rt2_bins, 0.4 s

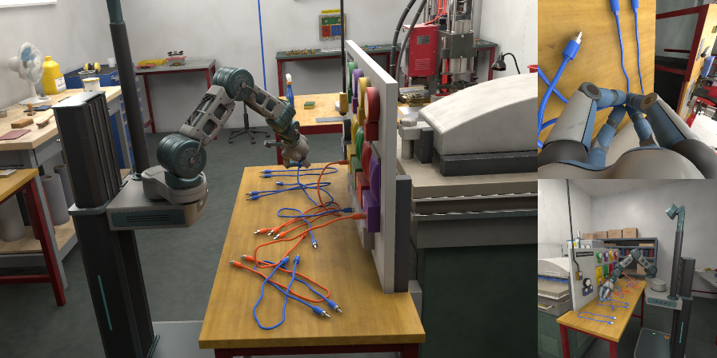R 496 337 896, 14 69 -71, 78 36 51, 6, tips 0 -16 154, 6 0 159, 0 9 160, -16 0 155. Base. Camera 521 -1462 1522, -8 93 -36, 100 5 -7

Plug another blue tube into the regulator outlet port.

0 143 113 142 131 128 44 255 128 128 128 128 128 128 128 128 128 128 128 128 128 128 128
